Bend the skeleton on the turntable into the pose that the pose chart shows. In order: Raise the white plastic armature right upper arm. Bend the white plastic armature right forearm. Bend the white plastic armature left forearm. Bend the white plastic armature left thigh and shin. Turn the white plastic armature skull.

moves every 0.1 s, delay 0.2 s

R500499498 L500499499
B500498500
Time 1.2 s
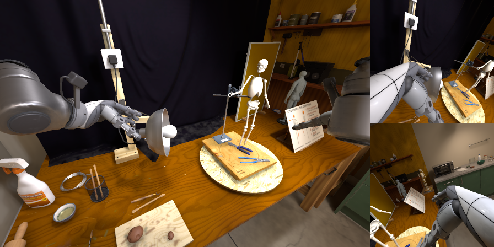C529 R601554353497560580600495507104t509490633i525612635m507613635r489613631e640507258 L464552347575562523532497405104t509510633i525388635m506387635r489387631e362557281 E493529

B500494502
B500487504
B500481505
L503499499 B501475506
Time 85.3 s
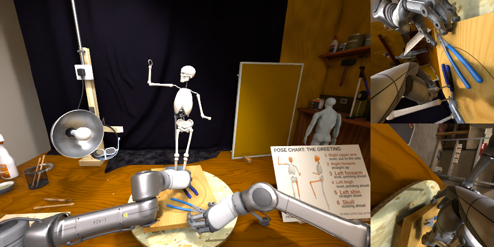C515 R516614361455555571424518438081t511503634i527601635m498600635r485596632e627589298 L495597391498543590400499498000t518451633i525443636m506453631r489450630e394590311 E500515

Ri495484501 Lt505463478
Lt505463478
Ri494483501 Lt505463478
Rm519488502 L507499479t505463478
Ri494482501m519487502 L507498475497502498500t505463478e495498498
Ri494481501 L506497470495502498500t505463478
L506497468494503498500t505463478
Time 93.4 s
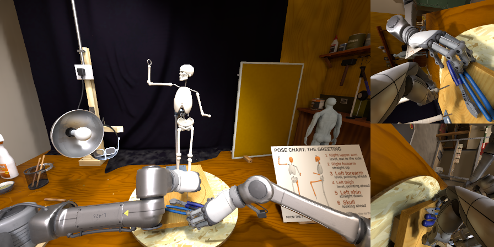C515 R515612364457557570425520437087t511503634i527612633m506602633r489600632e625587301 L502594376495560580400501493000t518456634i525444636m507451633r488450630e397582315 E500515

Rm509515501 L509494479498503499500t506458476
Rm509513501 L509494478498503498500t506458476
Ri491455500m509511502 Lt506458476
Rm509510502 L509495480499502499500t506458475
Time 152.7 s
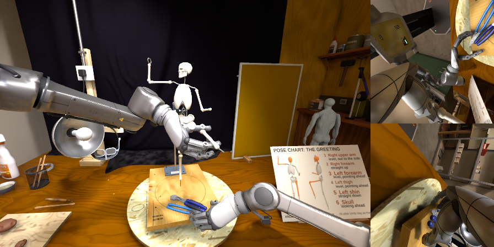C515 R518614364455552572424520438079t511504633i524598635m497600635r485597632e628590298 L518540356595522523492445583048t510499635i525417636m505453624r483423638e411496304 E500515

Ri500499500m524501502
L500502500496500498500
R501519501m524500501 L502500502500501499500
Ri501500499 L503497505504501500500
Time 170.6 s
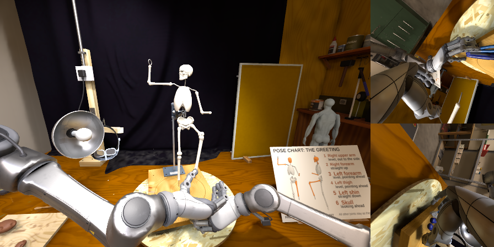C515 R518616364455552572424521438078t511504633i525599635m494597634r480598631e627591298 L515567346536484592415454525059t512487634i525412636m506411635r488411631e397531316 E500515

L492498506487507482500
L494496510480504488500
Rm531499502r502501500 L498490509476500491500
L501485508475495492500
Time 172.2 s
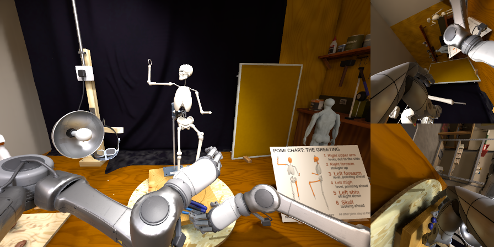C515 R518616364455552572424520438078t511504633i525599635m493598635r480599631e627591298 L512558354498520598411544489060t512487634i525411636m506411635r488411631e405553324 E500515

Rm533498501 L500502507501499499500
R501519502 L501503514501499497500
L500504519500499497500
Rr501500500 L499505521500499498500e497504499
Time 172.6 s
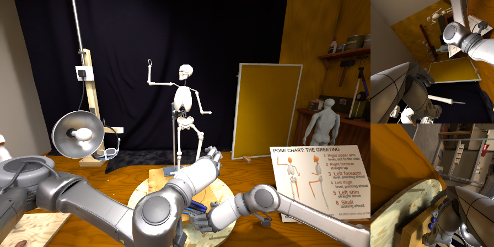C515 R518616364455552572424520438078t511504633i525599635m493598635r480599631e627591298 L512558355498519598411545489060t512487634i525411636m506411635r488411631e406554325 E500515

L499504519e496501499
Rm534497501 L499503515500500499500e497501499
L499503513
L499502511
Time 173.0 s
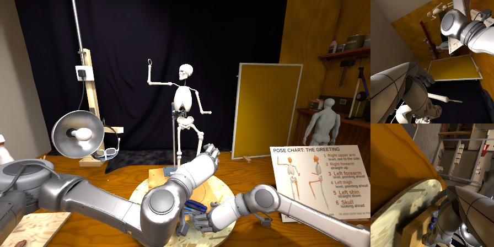C515 R518616364455552572424520438078t511504633i525599635m492598634r479599631e627591298 L512560363497519598413548488060t512487634i525411636m506411635r488411631e405555324 E500515

Rm535496501 L499503506
R501518501 L499501503
hold
Rr501500500
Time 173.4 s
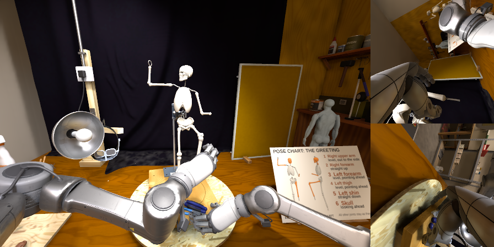C515 R518617364455552572424520438079t511504633i525599635m491599634r479599631e627591297 L512561367497519598413548488060t512487634i525411636m506411635r488411631e404557324 E500515

Rm535495501
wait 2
L500500500
R501518502
Rm535495501
Rm535494501 L499500501
hold
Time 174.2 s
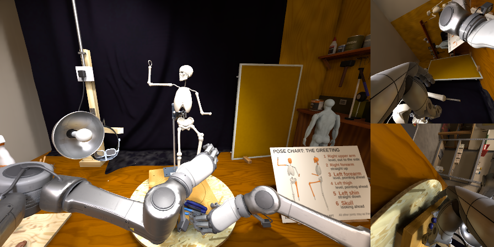C515 R518617364455552573424520438078t511504633i525599635m491598634r478599631e628591297 L512561367497519598413548488060t512487634i525411636m506411635r488411631e404557324 E500515

L499500501500500497500
L500501501500499492500
Rm535494501r501500500 L501501501500498488500
L501500501500497487500
L501500501500497487500e510516503
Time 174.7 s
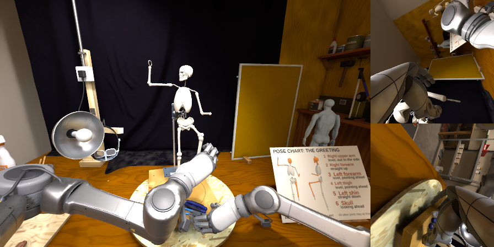C515 R519617364455552573424520438078t511504633i525599635m491598634r478599631e628591297 L512561367498519598416553488060t512487634i525411636m506411635r488411631e405560324 E500515

Rm535493501 L501499502501497488500
L501499502501498489500
L502500501501499491500
L502501501501499493500
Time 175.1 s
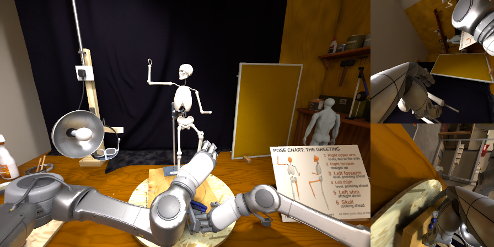C515 R518616364455552572424520438078t511504633i525599635m491598634r478599631e628591297 L513560367498520598428568485060t512487634i525411636m506411635r488411631e409567325 E500515

Rr501501500 L502500501500500493500
L503501501500500494500
R500519502m535495500 L503501501501500494500t500498500
L503501501501499494500t500497500
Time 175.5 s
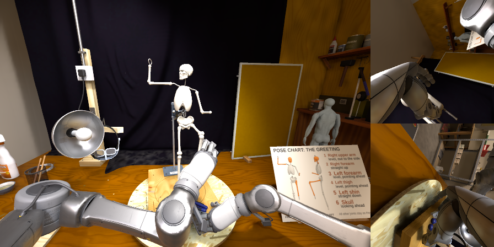C515 R519616363455552572424521438077t511504633i525599635m492596634r478598631e628591297 L514559367499519598437576485061t512489634i525411636m506411635r489411631e411572326 E500515

Rm535497500 L503501501501499494500
Rm535498501 L502501501501500495500
Lt501496500
Rm535498502
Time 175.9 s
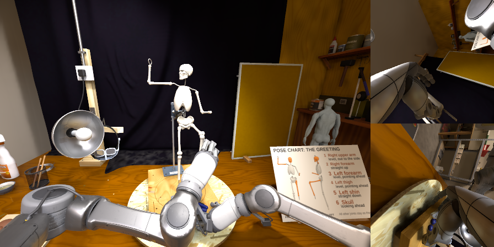C515 R518616363455552573424521438077t511504633i525599635m492595634r478598631e628591297 L515559367499518598443581485061t512489634i525411636m506411635r490410631e414576326 E500515

Rm535499502 Lr498502501
hold
Rm535500502 L501501500500499497500t501496500
L502501501500499496500r498503500
L502500501501500495500t501495500
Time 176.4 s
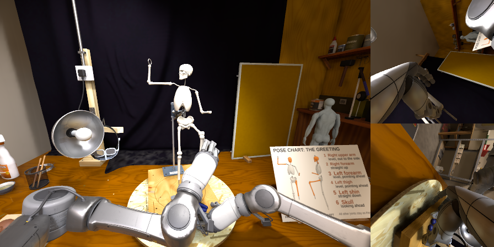C515 R518616363455552573424521438077t511504633i525599635m492595634r478599631e628591297 L516559368500517599444581486061t512488634i525411636m506411635r489409632e414576326 E500515

Rm536500501 L502500501501500495500r499504500
L502500501501499495500e506504501
Rm536501501 L502500501501499495500
L501500501500500496500
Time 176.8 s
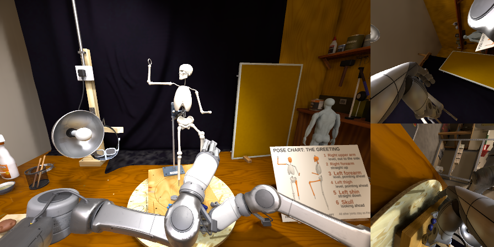C515 R518616363455552573424521438077t511504633i525599635m492596634r478599631e628591297 L517559368500516599448584487060t512488634i525411636m506411635r489410632e416578326 E500515

Lt501494500r499503499
hold
Rm536501501
hold
L499501500500500501500t501496501i500497500m500498500r498499500
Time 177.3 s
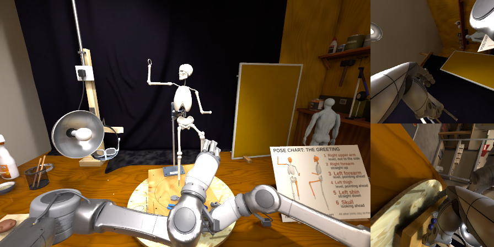C515 R519616363455552573424520438078t511504633i525599635m492597634r478599631e628591297 L517559368501515599450586487060t512488634i525411636m506411635r489411631e417579326 E500515

L498501500500500506500t500497501
L497502500500501512500t500498500m500498500r499499501
L495502500499502517500r500499501e485475500
L495502495500501517500t500502499r501498500
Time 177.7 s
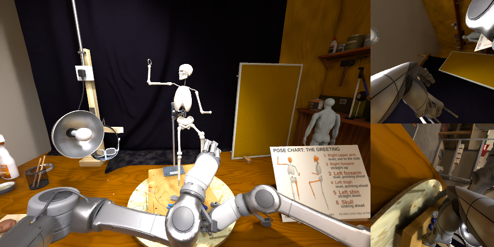C515 R518616364455552573424520438078t511504633i525599635m491598634r478600631e628591297 L517559368500515599444582487061t513486635i525409636m506410635r487410631e416577326 E500515

L498500485502500514500t499504500r501499500
L500497476503498512500
L500492469504496512500e514486505
Rm537498501 L498480469503495511500t500501500e515477506
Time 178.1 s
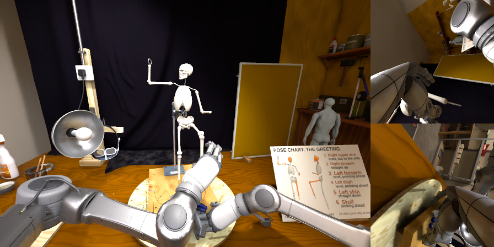C515 R518616364455552573424520438079t511504633i525599635m491599635r478600631e628591297 L516559363497513599426566489063t512488634i525409636m506409635r488409631e412568326 E500515

L496465476500495509500e514467506
Rm536497500 L495454486497495506500e509461504
L494449496495497505500e502456498
Rm536496500 L493448505493500506500e487453493
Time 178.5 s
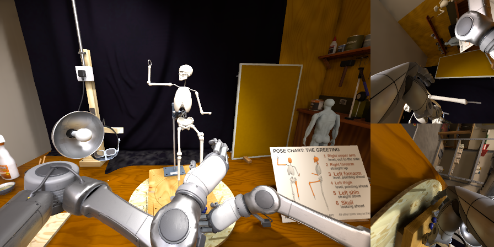C515 R518617364455552573424520438079t511504633i525599635m491599635r478600631e627591297 L515549351489509599417555486065t512490634i525409636m506409635r488409632e417559328 E500515

Rm536496501 L491447509491503508500e478450486
L487449511489507512500e466450478
Rm536496501 L481453511488511516500e455452469
Rm536495501 L475458509489515518500e448457461
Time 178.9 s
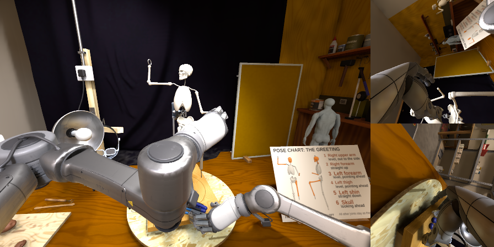C515 R518616364455552573424520438079t511504633i525599635m491599634r478600631e627591297 L512526353488519597411542481065t512490634i525409636m506409635r488409632e414538325 E500515

L470462505491519517500
L469462505495522514500
L471458509500522509500
Rm535495501 L476456517504519504500
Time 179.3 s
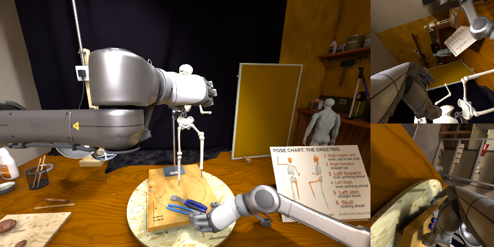C515 R518616364455552573424520438078t511504633i525599635m491598634r478600631e628591297 L502509355503532595401515499065t512490634i525409636m506409635r488409632e394519310 E500515

L483459527507514502500
L490465536508510502500
L496474542508508502500
L499483540507506502500
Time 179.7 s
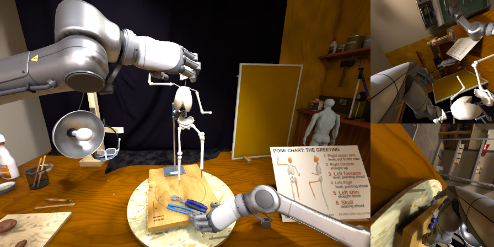C515 R519616364455552573424520438078t511504633i525599635m491597634r478599631e628591298 L495491364525526593403506524065t512490634i525409636m506409635r488409632e383513297 E500515

L500491534505505501500
L500496526503504501500
L500499520502503501500e508503508
L500501514501502500500e505502505
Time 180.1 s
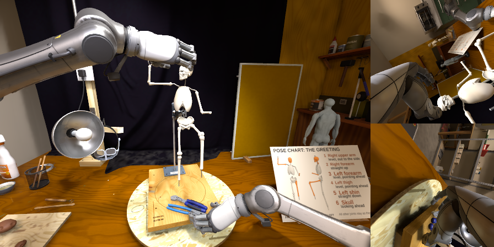C515 R518616364455552573424520438078t511504633i525599635m491597634r478599631e628591297 L494483379534519592406502534065t512490634i525409636m506409635r488409632e388513301 E500515

L499501507501501500500
hold
hold
L503502508
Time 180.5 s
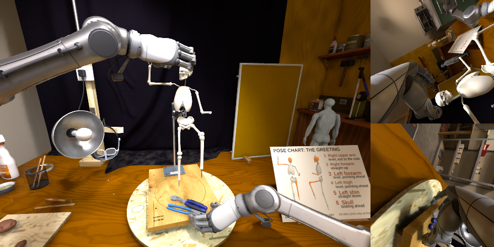C515 R518616363455552573424520438078t511504633i525599635m491597634r478599631e628591297 L494483383536517592407500537065t512490634i525409636m506409635r488409632e390514304 E500515

L506504515500501500500
Rm535495500r502500500 L508506520
L508505522500501500500
L507504519
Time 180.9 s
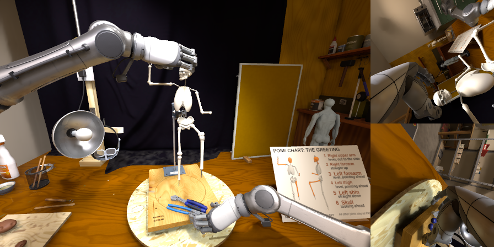C515 R518616364455552573424520438078t511504633i525599635m491597634r478599631e628591297 L496484387537517591407500537065t512490634i525409636m506409635r488409632e392514306 E500515

L506504515
L504503513
Rm535496501 L503502511
L502501507
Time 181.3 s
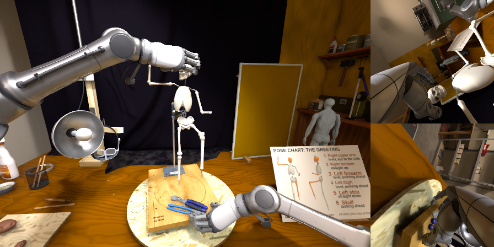C515 R518616363455552573424520438078t511504633i525599635m492597634r478599631e628591297 L499486394538517591408500538065t512490634i525409636m506409635r488409632e398516311 E500515

hold
Rr501500500
Rm535497502
L499501501t500499500i500501500m500502500r500502500
L499501501499500499500t501496500i500505500m500505500r500505500
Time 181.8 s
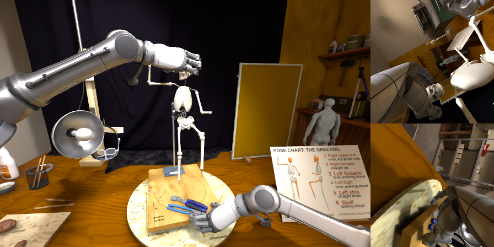C515 R518616363455552573424520438078t511504633i525599635m492597634r478599631e628591297 L500486397537517591407500538065t512490634i525409636m506409635r488409632e400517312 E500515

Lt501492500i500508500m500508500r500508500
Lt502490500i500510500m500510500r500510500
Lt502490500i500510500m500506500r500505500
L499501501t501497500i500505500m500505500r500505500
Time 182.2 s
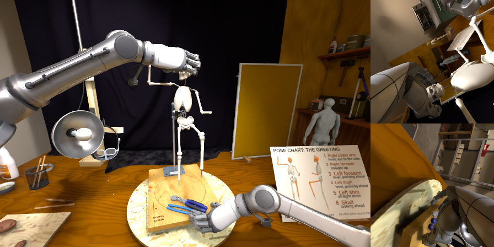C515 R518616363455552573424520438078t511504633i525599635m492597635r478599631e628591297 L500486397538518591407501538054t513485634i525415636m506415635r488415632e400517312 E500515

Lt501497500i500504500m500504500r500504500
Li500503500m500501500
L499501502t501487497i499508498m500503499r500506500
Rm535497501 Lt502478494i499513496m500506498
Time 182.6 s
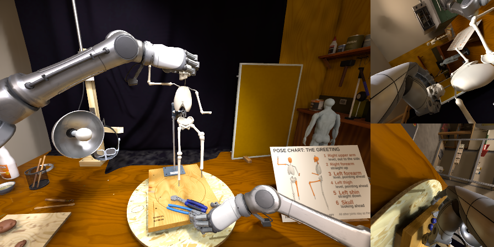C515 R518616363455552573424520438078t511504633i525599635m492597635r478599631e628591297 L500486396538518591407501538040t514478634i525422636m506421636r488422632e400517312 E500515

Lt501480495i499512497
L499501501500497500500t500492498i500507498m500503499e499493496
L500501501500493500500t500491498i499508498m500504499
Rm535497500 L500501501500489500500t500491498
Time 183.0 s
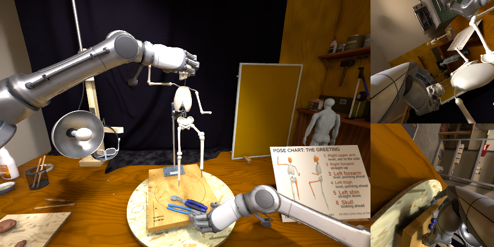C515 R518616363455552573424520438078t511504633i525599635m491597635r478599631e628591297 L500486397537518591407501538034t515473633i525424635m506421635r488427632e400517312 E500515

L500501501500485500500t500489498i499507499
L501501501500483500500t500489498
L501501501500483500500t500487497i499509498
Rm535499501 L501500501500482500500t500488497i499508498
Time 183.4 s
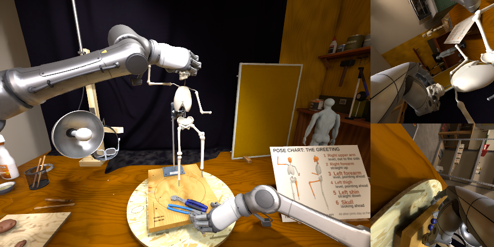C515 R518616364455552573424520438077t511504633i525599635m492596634r478599631e628591297 L500486397521518596402501521036t515474633i525424635m506421635r488427632e399512309 E500515

L502500501500482500500t500489498i499508499
L502500501500482500500t500490498i499507499
Rm535500502 L501500501500482500500t500490498m500503500
L501500501500482500500t500492498i500506499
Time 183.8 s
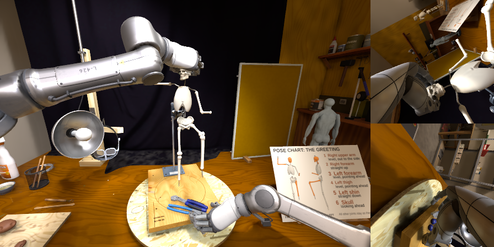C515 R518616364455552573424521438077t511504633i525599635m492596634r478598631e628591297 L500486397496518598400501495035t515474634i525424635m506421635r488427632e405510311 E500515

L501500502500482500500t499494499i500504499m500502500e524488502
Rm536500501r502501500 L501500502500482500500t499494499i500505499
Rm536500501 L501500501500482500500t499493498
L501500502500482500500t499493498i499504499
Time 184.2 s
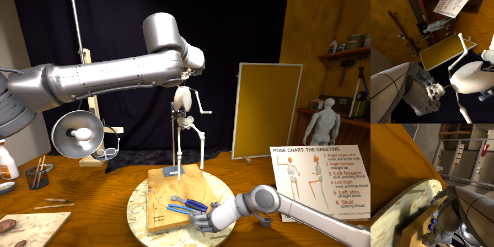C515 R518616363455552573424520438078t511504633i525599635m492597634r478599631e627591297 L500486397470518594405501470036t514475634i525424635m506421635r488427632e414506312 E500515

Rm536500501 L501500502500482500500t500492498i499505499
L501500502500482500500t500490498i499506499m500504499
Rm536500501 L501500502500482501500t500486497i499508498m500505499
L501500502500482501500t500485497i499509498
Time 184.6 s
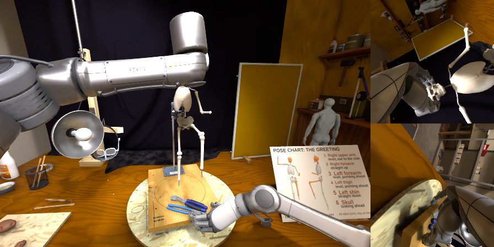C515 R518616363455552573424520438078t511504633i525599635m492597634r478599631e627591297 L500486397447518583416501446037t514475633i525424635m506421635r488427632e426502313 E500515

Rr501500500 L501500502500482500500t500484497i499510498m500507499r500501500
L501500502499483500500t500485497
L501500501499485500500t500486497
L501500501500488500500t500488498i499509499m500506499
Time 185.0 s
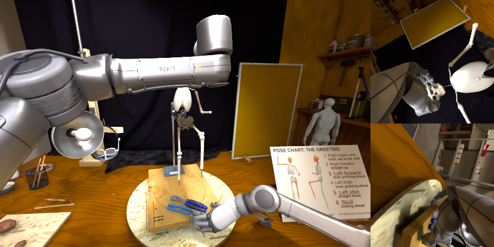C515 R518616363455552573424520438078t511504633i525599635m492597634r478599631e627591297 L500486398427518566433501426036t515474634i525424635m507421635r488427632e440500314 E500515

L500500501500492500500t500490498i499507499m500505499
L500500500t500492499i499506499m500504499
Lt500494499i499505499m500503499
Lt500497499i499504499
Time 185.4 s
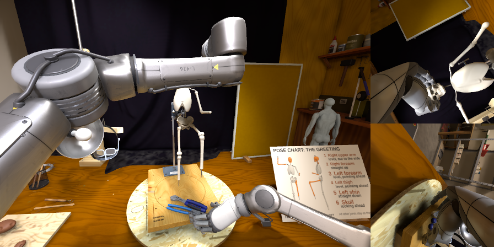C515 R518616363455552573424520438078t511504633i525599635m491597634r478599631e627591297 L500486397418518554445501417036t514475634i526424636m507421635r488428632e451500313 E500515

Lt499498499i499503499m500503499
Lt500499500i499502500m500502500
Lt500499500i500501500m500501500
Lt500499500i501500500m500499500
Lt500499500r500499500
Lt500501500i500499500m500499500r500498500
Lm500499500
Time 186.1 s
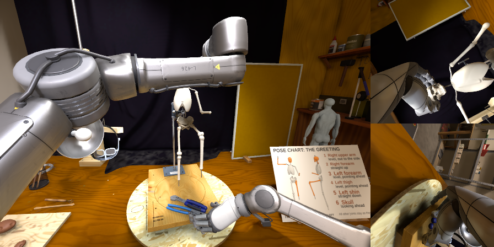C515 R518616363455552573424520438078t511504633i525599635m491598634r478599631e627591297 L500486397418518554445501417040t514476634i526422636m507419636r488428632e452499313 E500515

Rm536498501 Lt499503500i499497500m500497500r500496500
Lt499506500i499492500m500494500r500492500
Lt499509500i499490500m500491500r500487500
Lt498511500i500489500m500490500r500486500
Rm536497501 Lt498511500i500490500m500489500r500485500
Lt499509500
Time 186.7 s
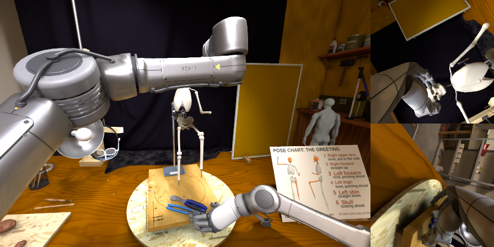C515 R518616364455552573424520438078t511504633i525599635m491598634r478599631e627591297 L500486397418518554445501417052t513482634i525414636m507413636r488419632e452500313 E500515

Lm500497500
hold
hold
Rm536496501
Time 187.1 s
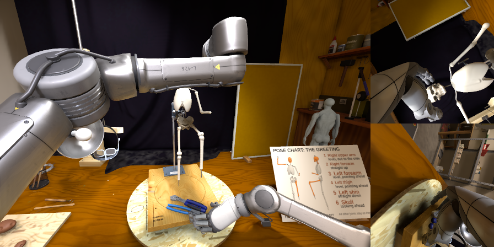C515 R518616364455552573424520438078t511504633i525599635m491598634r478599631e627591297 L500486397418518554445501417074t511494634i525405636m507403636r488404632e452500313 E500515

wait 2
L499501500
L504500497e507496497
L510498494
Rm535496501 L515497491
L517496489
L519496485500501500500
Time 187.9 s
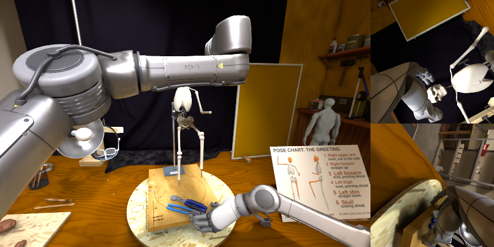C515 R518616364455552573424520438078t511504633i525599635m491598635r478599631e627591297 L503485395418518554445500417074t511494634i525405636m507403636r488404632e455498312 E500515

R501517502m535495501 L518498480500505500500
R498512503 L507503470500513500500
R495505504 L490509463500521500500e440494502
R493498504m534495500r502500500 L474514462499524500500e423500502
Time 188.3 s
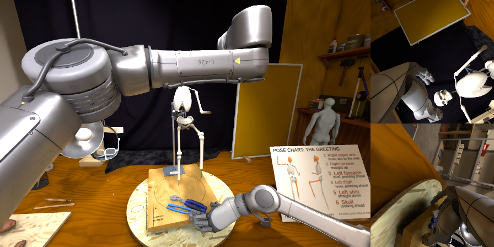C515 R518616364455552573424520438078t511504633i525599635m491598635r478599631e627591297 L511484389420518557442500418074t511494634i525405636m507403636r488404632e458497310 E500515

R494493504m530495500r502500500 L466517464499525499500e420509500
R497491502m522497499r503500500 L465518465499525499500
R499489500i499498501m516501499r503500500 L466518465499524500500
R498486499i497499501m509507500r503500500 L466517464499524500500
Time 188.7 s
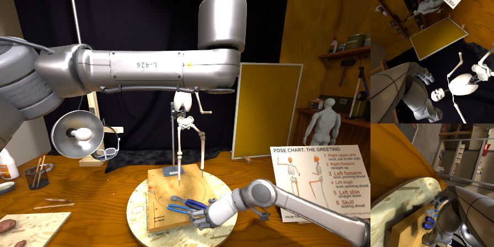C515 R516612364456554572425522438076t511504633i526600635m510593636r480599631e626587300 L505489373444517581418501443074t511494634i525405636m507403636r488404632e428497310 E500515

R496485497i497498500m503507499r504500500 L465516464499524499500
R496490497i497497500m496507499r504500500 L466515466499523499500
Rm494506499 L471514471499521500500
Ri498499501m494504500r502500500 L479511479500515500500
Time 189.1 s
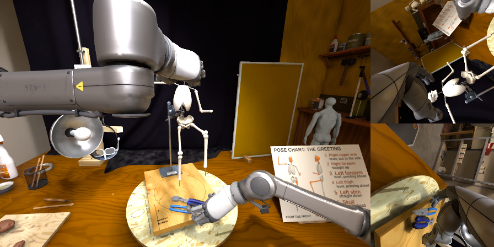C515 R516607363459555573426526438077t511504633i531601635m518592636r484600631e626581302 L492497358477518596403501477074t511494634i525405636m507403636r488404632e395507302 E500515

Ri499500500 L487508486500510500500
R501500499i498500500m496501500 L494504493499505500500
Rr501500500
hold
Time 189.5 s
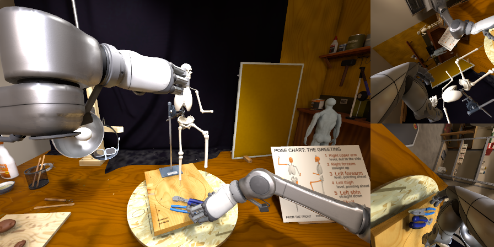C515 R516606363459555573426526438079t511504633i528599636m511598635r487600631e626581303 L484501349501517599400501501074t511494634i525405636m507403636r488404632e376516290 E500515

Ri499500500m499500500
Rm499500500
hold
Rm499500500 L500500498
Ri499500500m499500500 L500500497
hold
